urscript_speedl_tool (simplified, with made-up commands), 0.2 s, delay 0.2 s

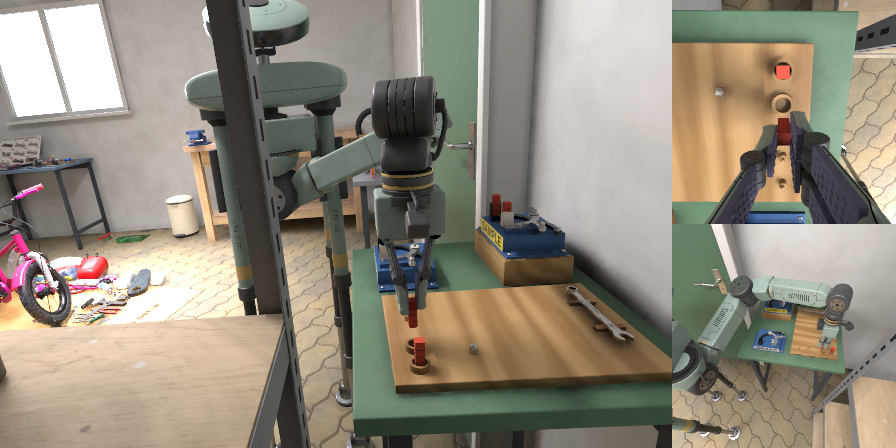R 79 268 486, 0 100 0, -100 0 4, 11. Base. Camera 1177, -3 31 95, 100 9 0

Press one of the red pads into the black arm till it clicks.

speedl(in_tool([-0.225, 0.015, -0.044, 0.00, 0.00, 0.00]), a=5)
rq_move(255)
set_base([0.000, 0.000, 0.00])
